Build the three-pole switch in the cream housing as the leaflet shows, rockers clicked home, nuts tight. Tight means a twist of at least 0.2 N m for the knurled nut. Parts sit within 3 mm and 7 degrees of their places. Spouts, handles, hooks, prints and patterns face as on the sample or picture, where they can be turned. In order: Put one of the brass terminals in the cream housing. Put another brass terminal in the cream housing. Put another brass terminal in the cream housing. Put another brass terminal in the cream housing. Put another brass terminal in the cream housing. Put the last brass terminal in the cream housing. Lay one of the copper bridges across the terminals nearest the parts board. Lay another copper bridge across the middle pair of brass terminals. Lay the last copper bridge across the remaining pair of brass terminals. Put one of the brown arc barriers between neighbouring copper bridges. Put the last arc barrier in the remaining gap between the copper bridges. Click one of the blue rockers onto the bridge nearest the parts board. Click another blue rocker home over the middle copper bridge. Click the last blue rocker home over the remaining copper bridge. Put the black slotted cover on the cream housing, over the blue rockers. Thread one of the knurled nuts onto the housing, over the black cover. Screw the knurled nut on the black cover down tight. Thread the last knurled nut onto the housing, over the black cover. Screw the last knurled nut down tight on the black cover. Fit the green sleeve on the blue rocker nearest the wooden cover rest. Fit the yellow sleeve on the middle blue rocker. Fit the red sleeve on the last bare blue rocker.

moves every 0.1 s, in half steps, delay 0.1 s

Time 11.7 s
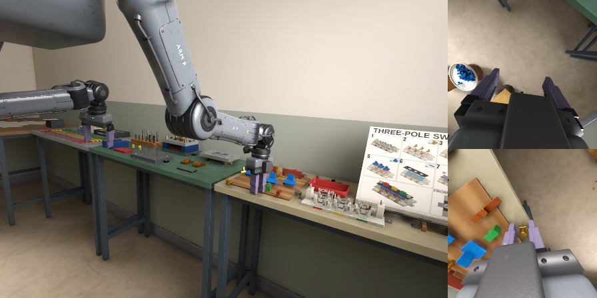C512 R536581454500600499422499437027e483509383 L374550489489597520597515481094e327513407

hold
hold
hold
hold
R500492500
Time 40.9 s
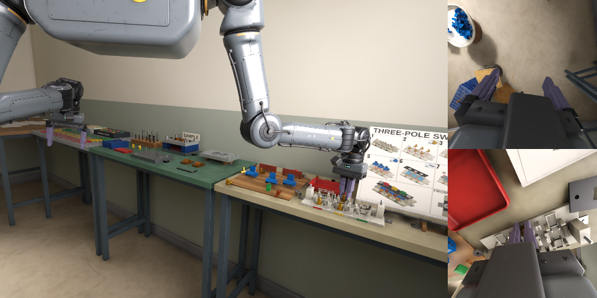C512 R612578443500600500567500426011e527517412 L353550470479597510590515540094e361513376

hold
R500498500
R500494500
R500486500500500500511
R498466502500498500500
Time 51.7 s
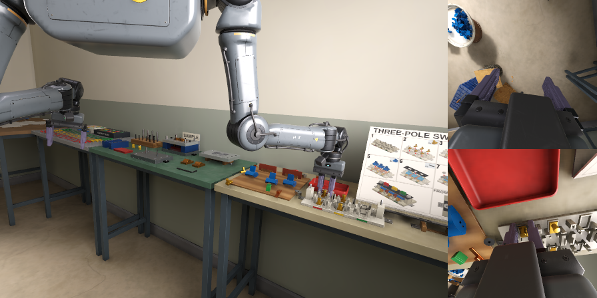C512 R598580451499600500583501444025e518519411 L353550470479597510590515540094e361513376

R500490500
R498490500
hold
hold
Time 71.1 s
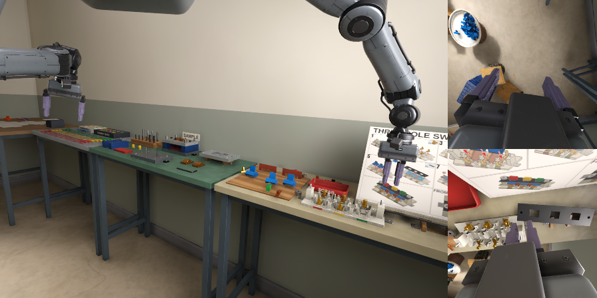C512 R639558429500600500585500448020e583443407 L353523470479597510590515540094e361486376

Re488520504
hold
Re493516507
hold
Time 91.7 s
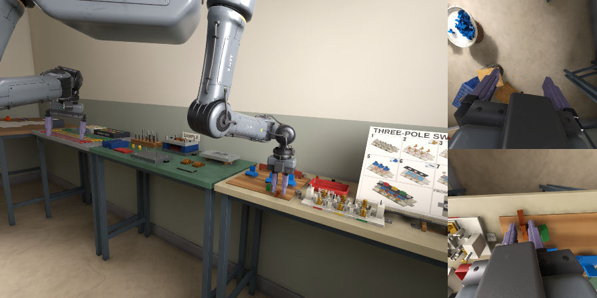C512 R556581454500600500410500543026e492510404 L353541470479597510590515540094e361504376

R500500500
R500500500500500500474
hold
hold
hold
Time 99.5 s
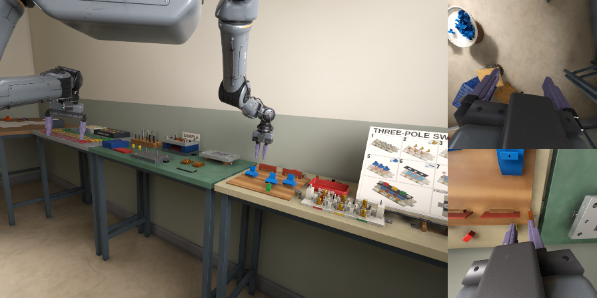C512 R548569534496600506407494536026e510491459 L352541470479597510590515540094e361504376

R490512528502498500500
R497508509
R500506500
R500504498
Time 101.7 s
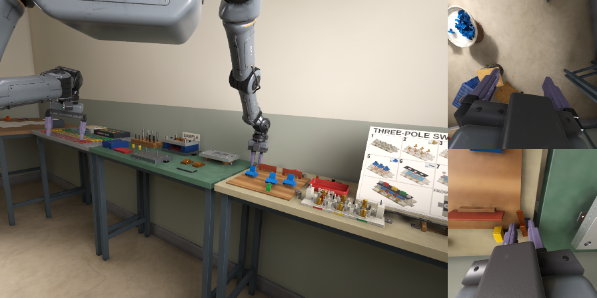C512 R546581541495600505406494535026e519478470 L353541470479597510590515540094e361504376

hold
hold
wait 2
R500494500
R500484500e482514491
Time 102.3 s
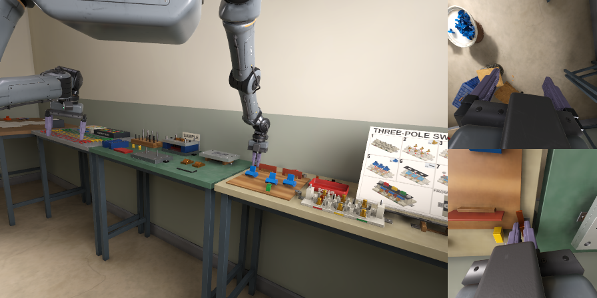C512 R546581541495600505406494535011e519478470 L352541470479597510590515540094e361504376

R500462500e471522486
R502444500e467522485
R503434495
R508434485500502498500
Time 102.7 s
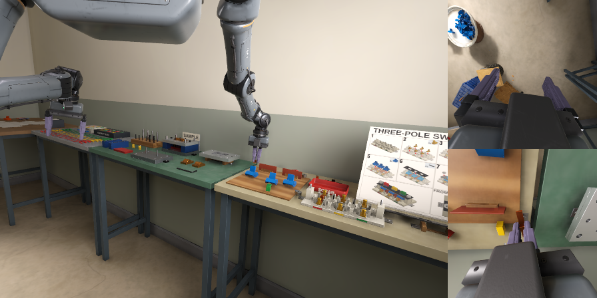C512 R546573541495600506406494535011e513483467 L352541470479597510590515540094e361504376

R520450460
R530470436500504498500
R543486418502506498500
R548498409502506498500e519556420
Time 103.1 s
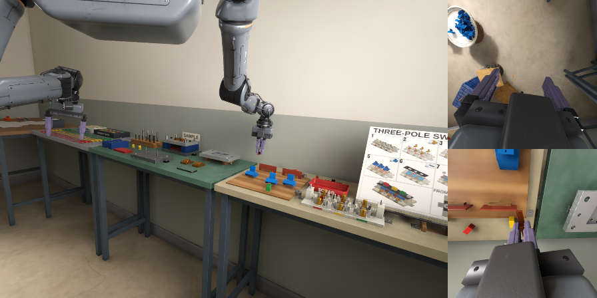C512 R550561533497600507407495536011e511491459 L352541470479597510590515540094e361504376

R551502405501506496500e523552415
R553502402501506496500
R549502405502506498500
R550500407502506498500
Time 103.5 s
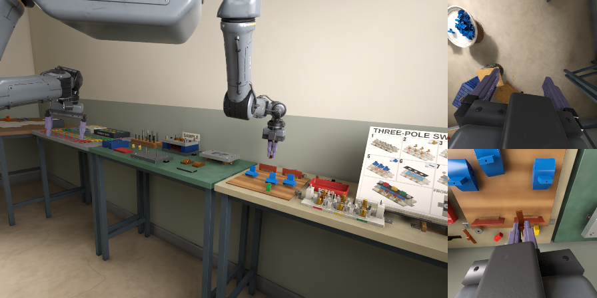C512 R561561512500600509409496540011e515502441 L352541469479597510590515540094e362504376

R552500407502504498500
R551502405502504498500
R549502405501506496500
R548500407501506496500
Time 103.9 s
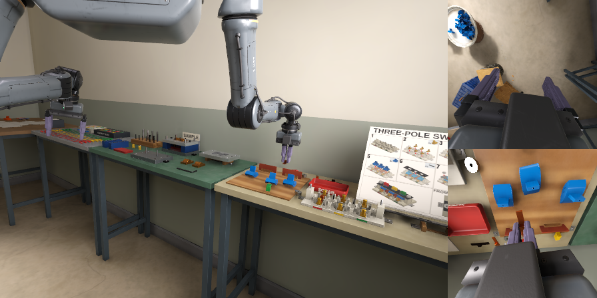C512 R573561491502599511410497544011e517507426 L353541470479597510590515540094e362504376

R548500407504506497500
R550500407504506497500
R550502407501506496500
R550500407501506496500
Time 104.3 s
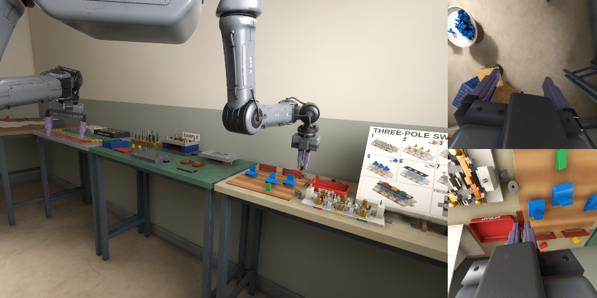C512 R583561470505599513412498548011e514510417 L353541470479597510590515540094e362504376

R550500407502506498500
R550502407504506497500
R550512409504506497500
R547524413502504498500
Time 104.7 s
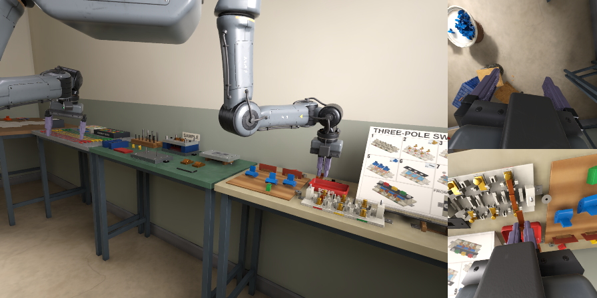C512 R595561449508598515415499552011e512510416 L353541469479597510590515540094e362504376

R539536429501504496500
R528542449
R512534474500502498500
R505518491
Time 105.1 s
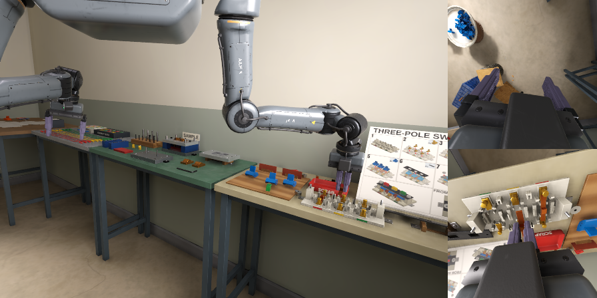C512 R603568432510598517416499554011e514508426 L353541470479597510590515540094e362504376

R502510500
R502506502
hold
hold
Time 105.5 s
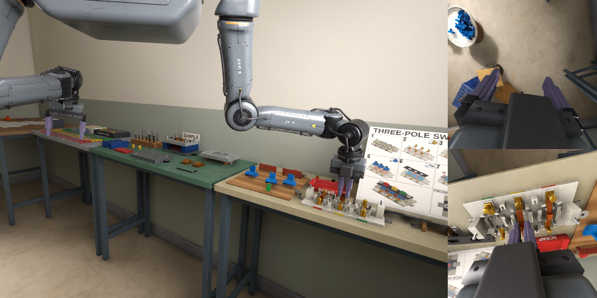C512 R604571431511598517416500555011e514507429 L353541470479597510590515540094e361504376

R500500502
hold
hold
R500500500
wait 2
R500508500
R502514502500502500500
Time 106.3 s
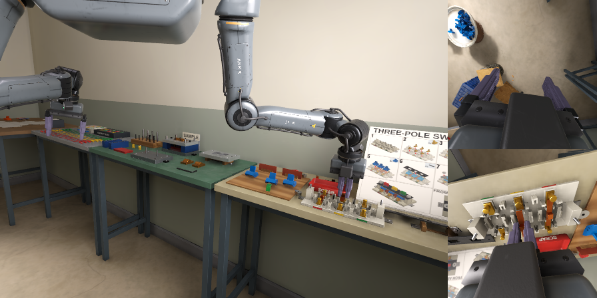C512 R604572431511598517416500555011e514507429 L353541470479597510590515540094e361504376

R502516502
R504516499e499498506
R502514498
R500512498
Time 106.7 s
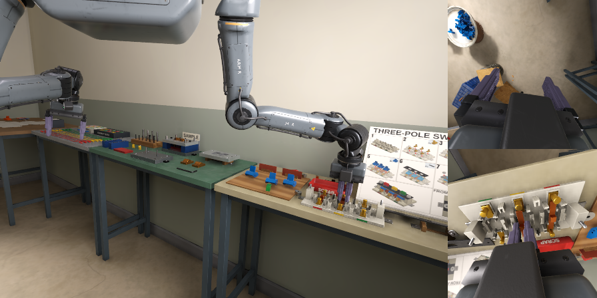C512 R605576432511598517417500555011e515506432 L353541470479597510590515540094e361504376

R496506503
R493502505
R494504503
R502504500
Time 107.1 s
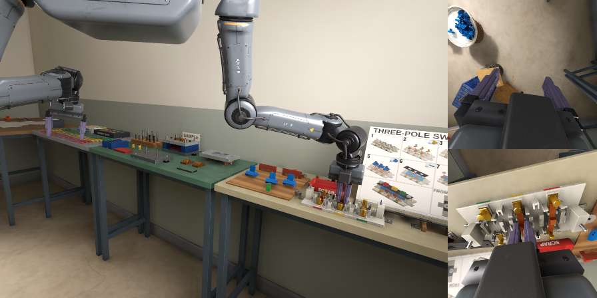C512 R604577432511598516417500555011e514506432 L353541469479597510590515540094e361504376

hold
hold
R500500498
hold
hold
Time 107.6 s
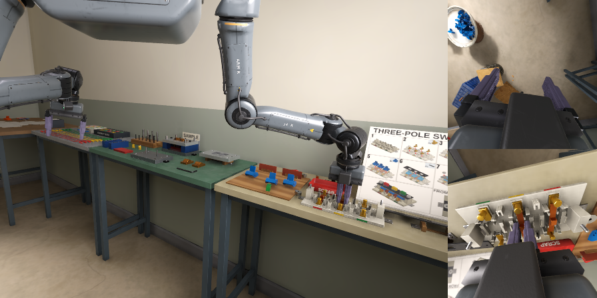C512 R604577432511598517417500556011e514506433 L352541470479597510590515540094e361504376

hold
hold
R500502500500500500510
hold
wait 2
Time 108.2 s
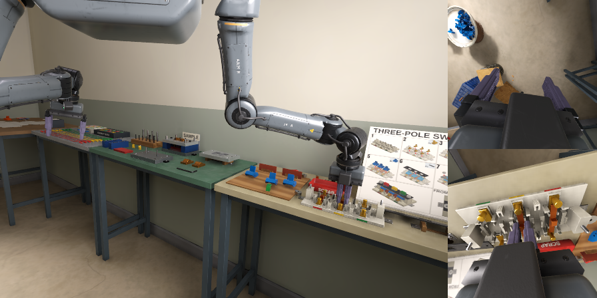C512 R604578432511598517417500556011e514506433 L352541470479597510590515540094e361504376

hold
hold
hold
R500492500
R500484500500500500505
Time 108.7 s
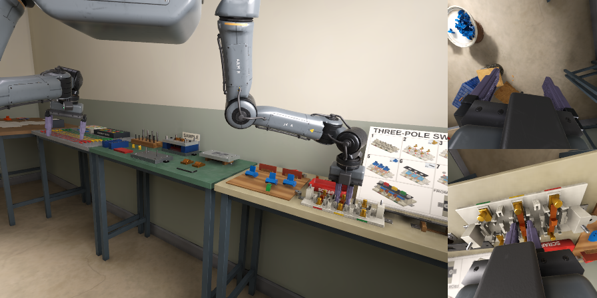C512 R604577432511598517417500556021e514506433 L353541470479597510590515540094e361504376

R500472502500496500500
R502464510500486498500
R504476526497462494500
R505490546492438491500
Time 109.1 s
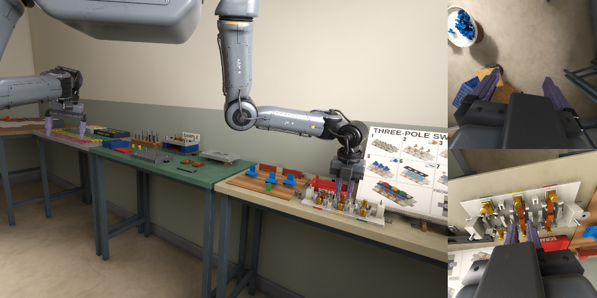C512 R604572433511598517414501551025e514507429 L353541470479597510590515540094e361504376

R506498564492422487500
R508500574492410485500
R509500578491406483500
R511500577491408483500
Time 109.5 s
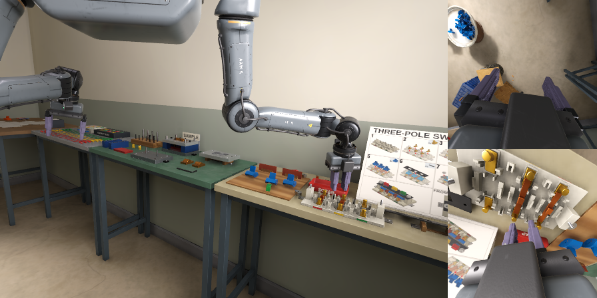C512 R606570446510598517401511496026e514508426 L352541470479597510590515540094e361504376

R511500577492408485500
R511498577492406485500
R511498577493408485500
R511500577493408485500
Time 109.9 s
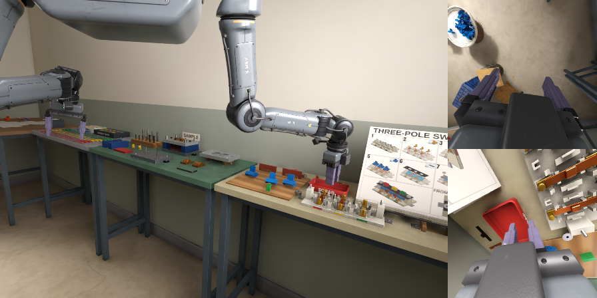C512 R608570463509598517431518430026e518507425 L353541470479597510590515540094e361504376

R511498579493408485500
R511498577493406483500
R511498577493408483500
R511500577493408485500
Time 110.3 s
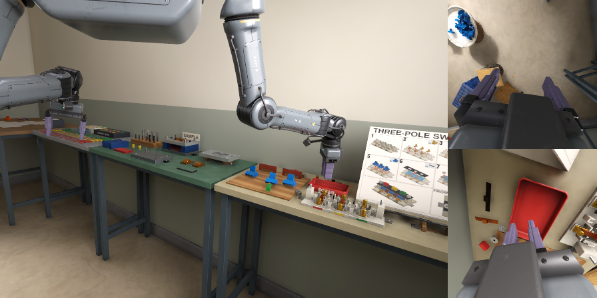C512 R610570481509598517498518402026e527505427 L353541470479597510590515540094e361504376

R511500577493408485500
R511498577493408485500
R510502571493412485500
R508506562496422487500
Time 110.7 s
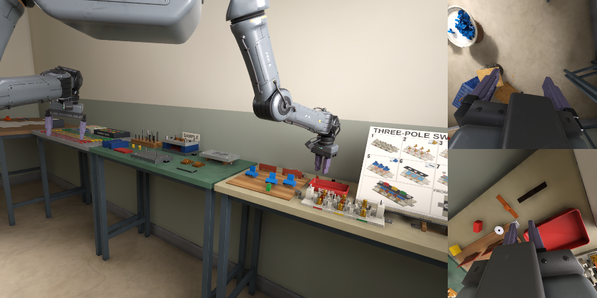C512 R612571498508598518565508425026e540499432 L353541470479597510590515540094e362504376

R504508540496444490500
R503508520499470494500
R501508508500488498500
R500506502
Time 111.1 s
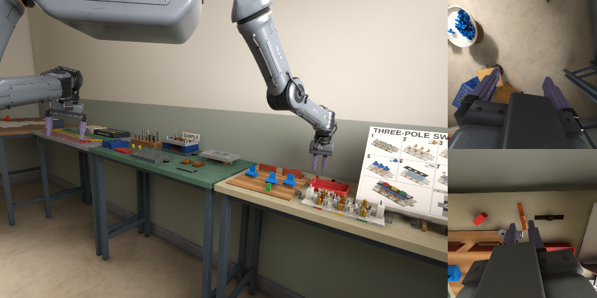C512 R613572507508598518592500460026e549492436 L353541470479597510590515540094e361504376

hold
hold
hold
R502504502
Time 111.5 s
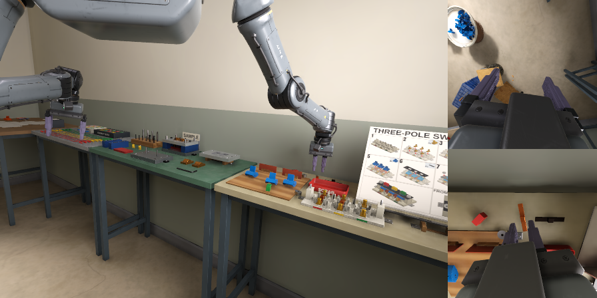C512 R613573508508598518592500461026e550491437 L353541470479597510590515540094e361504376

R505508503
R505518505
R503528506
R503532508
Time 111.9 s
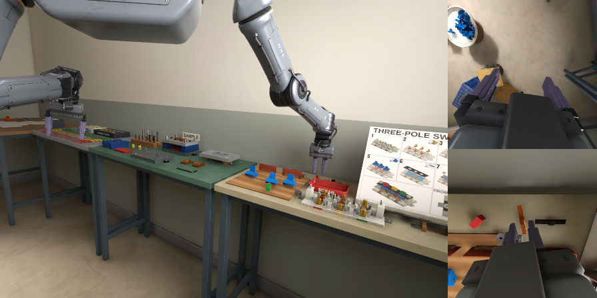C512 R614576508508598518592500461026e551489439 L353541470479597510590515540094e361504376

R503530506
R503520504
R502510502
R500504500
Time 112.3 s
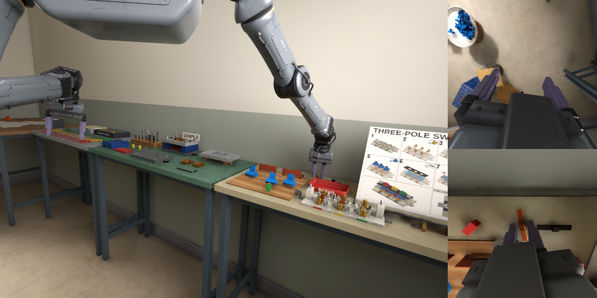C512 R615582510508598518592500461026e555482445 L353541470479597510590515540094e361504376

hold
hold
R500500500500500500474
hold
hold
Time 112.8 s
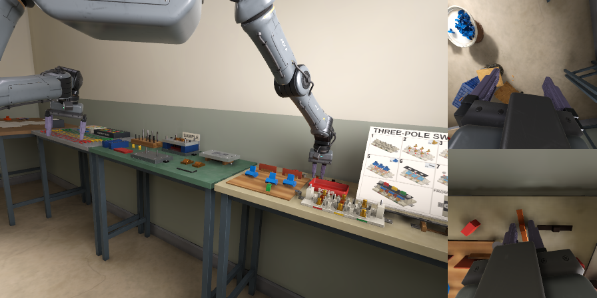C512 R615582510508598518592500461026e555481446 L353541470479597510590515540094e361504376

hold
hold
hold
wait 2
R500492500
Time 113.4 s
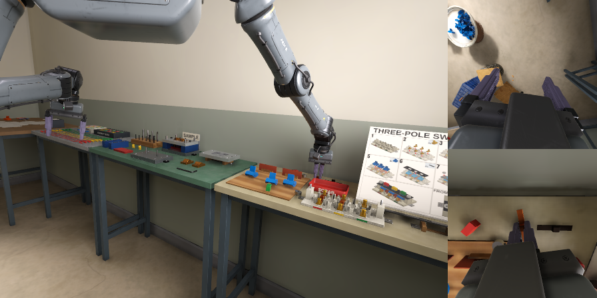C512 R615582510508598518592500461011e555481446 L352541470479597510590515540094e361504376

R500480500
R500466498
R499456492
R501462469500502500500
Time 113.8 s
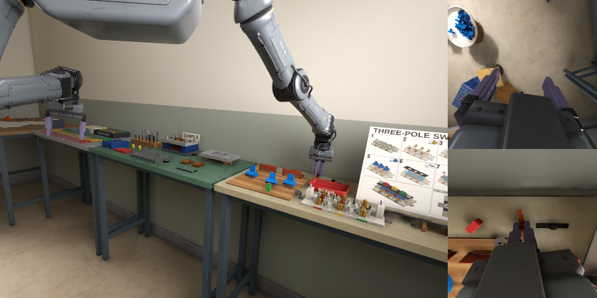C512 R615578509508598518592500461011e553486441 L352541469479597510590515540094e361504376

R501474443500504500500
R500484415500506502500
R502488398500506502500
R503490392500506500500
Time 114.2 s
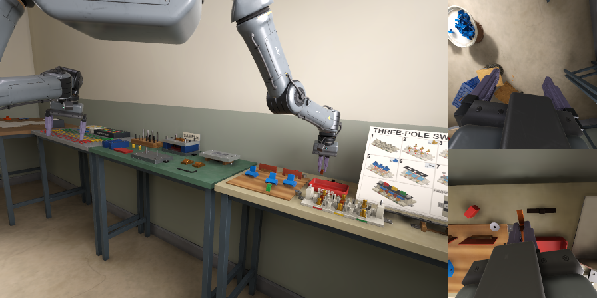C512 R615571498508598518591500458011e547496429 L353541470479597510590515540094e361504376

R505488392500506500500
R503488392500506500500
R503488392498506500500
R503490392498506500500
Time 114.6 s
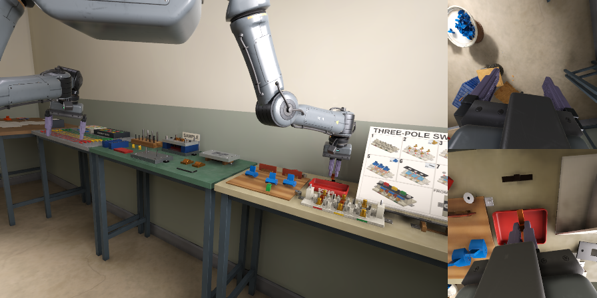C512 R616568473509598518589500454011e537504417 L353541470479597510590515540094e361504376

R503488394500506502500
R503488392500506502500
R503488394498506500500
R503488394498506500500
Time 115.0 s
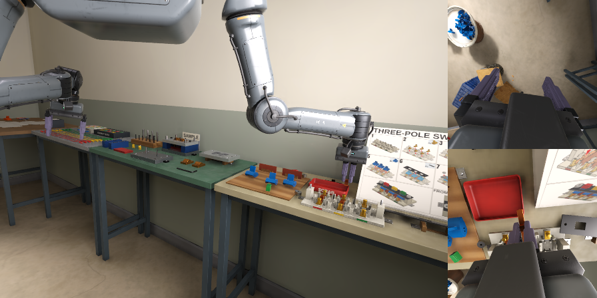C512 R616565449510598518587500450011e530507413 L353541470479597510590515540094e361504376

R504490400500506500500e497502496
R503498418500506500500
R502510439
R501528467
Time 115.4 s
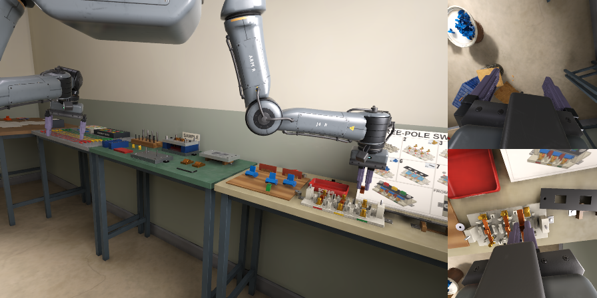C512 R617563427511598517584500446011e528508412 L353541469479597510590515540094e361504376

R500538490500502500500
R500532498
R500520500
R502510502
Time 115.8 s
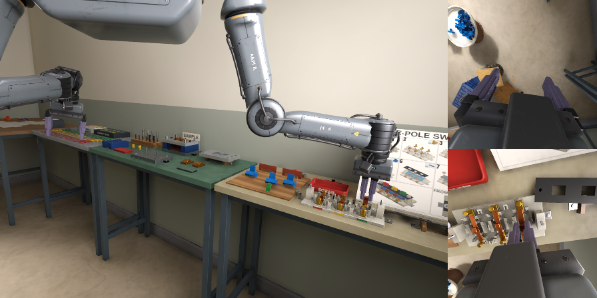C512 R617570422511598516584500445011e528508405 L352541469479597510590515540094e361504376

R502506502
R500502502
hold
hold
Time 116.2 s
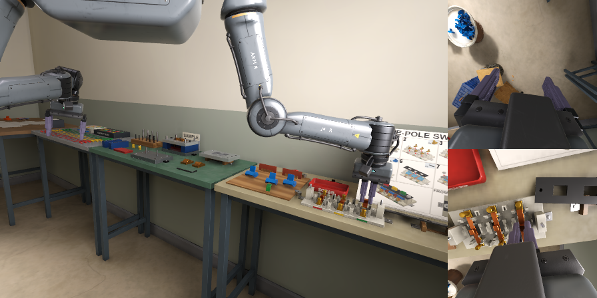C512 R617572422511598516584500445011e528508403 L353541470479597510590515540094e361504376

hold
hold
R500508500
R500514500
R502516498
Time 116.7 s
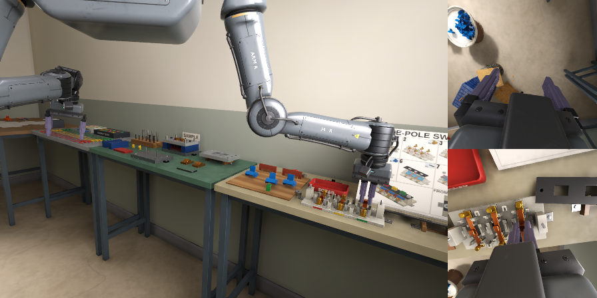C512 R617573423511598516583500445011e528508403 L353541470479597510590515540094e361504376

R503516495
R502514498
R498512500
R494506503
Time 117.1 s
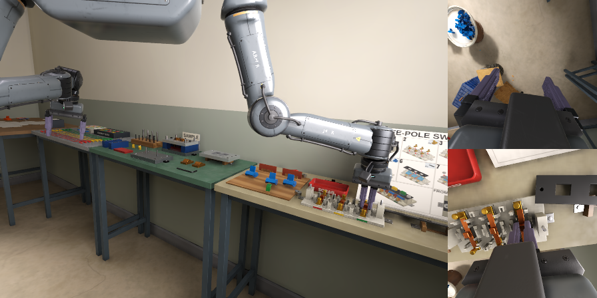C512 R618576422511598516584500445011e529508400 L353541469479597510590515540094e361504376

R493504505
R494506503
R498508500
hold
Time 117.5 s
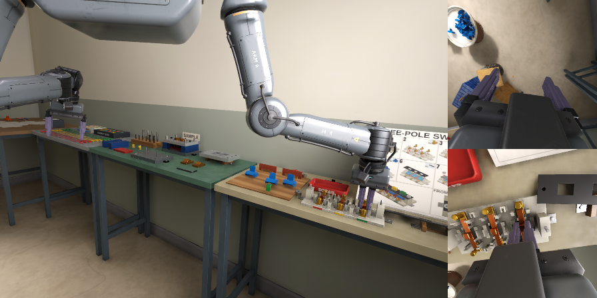C512 R617577423511598516583500445011e528508400 L353541470479597510590515540094e361504376

R502500500
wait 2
R500500500
R500502500500502500510
hold
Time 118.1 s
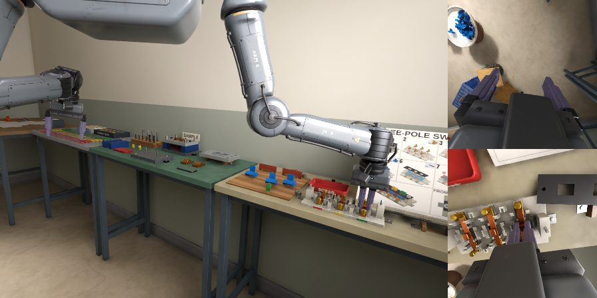C512 R617577423511598516583500445011e529508400 L353541470479597510590515540094e361504376

hold
hold
hold
hold
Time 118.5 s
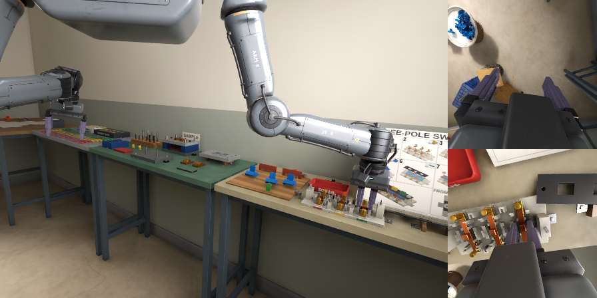C512 R617578423511598516583500444021e529508400 L353541470479597510590515540094e361504376

hold
R500494500
R500484500500500500497
R500464500
R500448502500498500500
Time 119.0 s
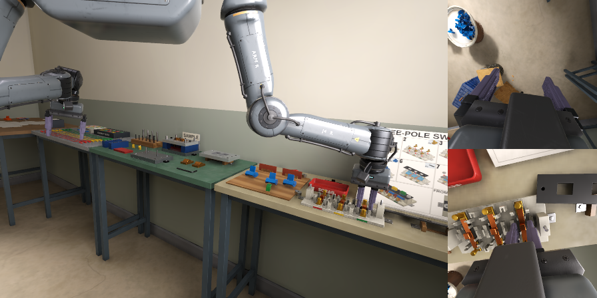C512 R617576422511598516583500444021e528508400 L353541469479597510590515540094e361504376

R499448506500496500500
R496456513498492500500
R485474535494480499500
R475490561491466497500
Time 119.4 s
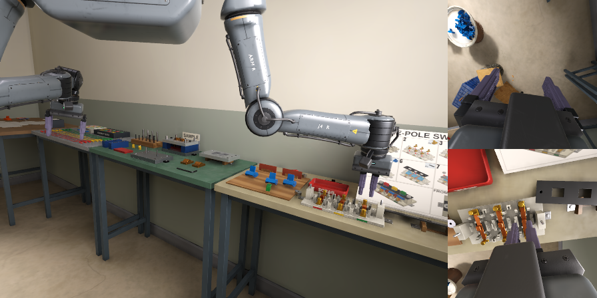C512 R616565424511598516585499447018e528508409 L353541470479597510590515540094e361504376

R466500580491456497500
R462502591491452497500
R461500596491450497500
R461500596492450499500
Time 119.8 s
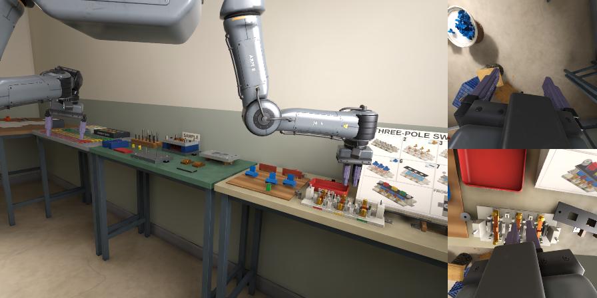C512 R610564441509599513597495476018e526508411 L353541469479597510590515540094e361504376

R461500596492450499500
R461500596492452499500
R461500596492452499500
R461500597494450499500
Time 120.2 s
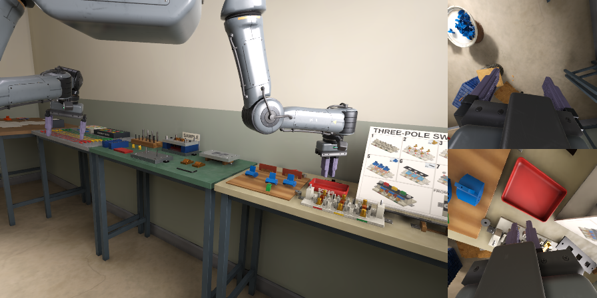C512 R601564462506600508599493515018e529507415 L352541470479597510590515540094e361504376

R463500595494450501500
R463500595494450501500
R461500596494450501500
R461502596494452503500
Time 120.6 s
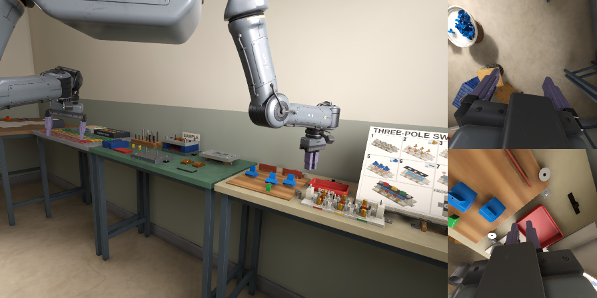C512 R592564484503600504585495552018e535504422 L353541470479597510590515540094e361504376

R464510589494454503500
R470516576496458503500
R481514548498470502500
R490510524500484502500
